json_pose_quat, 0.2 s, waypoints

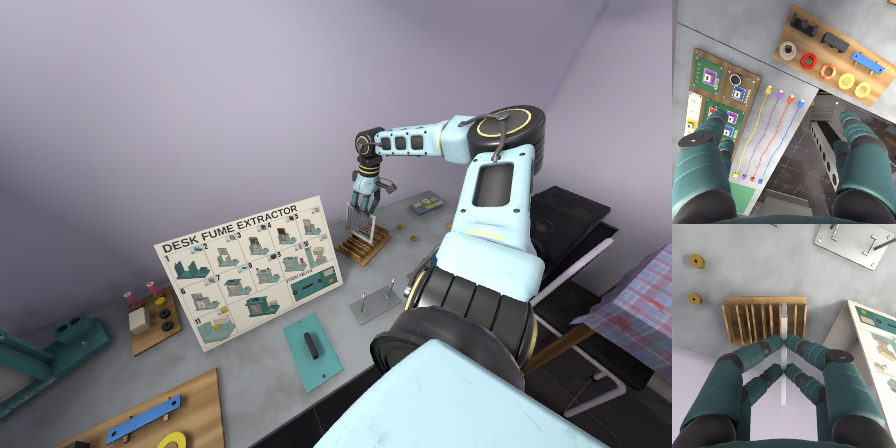R 390 -585 197, 0 0 -100, 5 100 0, 0, tips 19 -8 130, 19 8 131, -19 7 131, -19 -9 131. L 396 386 343, 0 0 -100, 0 -100 0, 112, tips 19 66 131, 19 -66 131, -19 -66 131, -19 66 131. Base. Head -52 40. Camera 105 -68 631, 47 -60 -65, -79 -62 0
{"right": {"position": [0.390, -0.585, 0.197], "rotation": [0.002, 0.026, 1.000, -0.001], "gripper": 0.000, "thumb": [0.019, -0.008, 0.130], "index": [0.019, 0.008, 0.131], "middle": [-0.019, 0.007, 0.131], "ring": [-0.019, -0.009, 0.131]}, "left": {"position": [0.396, 0.386, 0.343], "rotation": [0.000, -1.000, 0.000, 0.001], "gripper": 0.112, "thumb": [0.019, 0.066, 0.131], "index": [0.019, -0.066, 0.131], "middle": [-0.019, -0.066, 0.131], "ring": [-0.019, 0.066, 0.131]}, "base": [0.000, 0.000, 0.000], "head": [-0.907, 0.700]}

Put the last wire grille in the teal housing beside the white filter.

{"right": {"position": [0.397, -0.570, 0.268], "rotation": [0.000, 0.026, 1.000, -0.001], "thumb": [0.019, 0.006, 0.123], "index": [0.019, -0.014, 0.118], "middle": [-0.019, -0.016, 0.118], "ring": [-0.019, 0.014, 0.118]}, "head": [-0.906, 0.700]}
